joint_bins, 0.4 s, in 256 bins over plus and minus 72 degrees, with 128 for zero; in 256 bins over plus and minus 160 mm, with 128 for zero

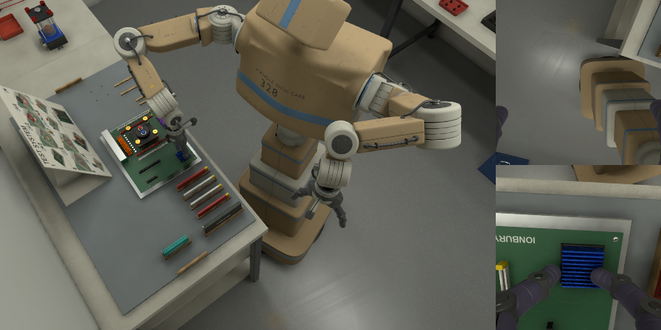R joints 91 48 -117 118 -65 -13 87, 309 -307 65, 1 1 -100, 34 94 1, 27, tips 0 -25 150, 0 19 148. L joints 143 28 -124 105 -73 42 -111, 369 255 360, 0 0 -100, 0 -100 0, 126, tips 0 75 146, 0 -74 147. Torso joints 554. Base. Camera 811 318 1388, -39 -26 -88, -54 84 0

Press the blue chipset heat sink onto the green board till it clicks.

129 123 129 127 127 130 122 153 128 105 127 128 159 124 128 128 128 128 128 128 128 255 128 128 128 128 128 128 128 128 128 128
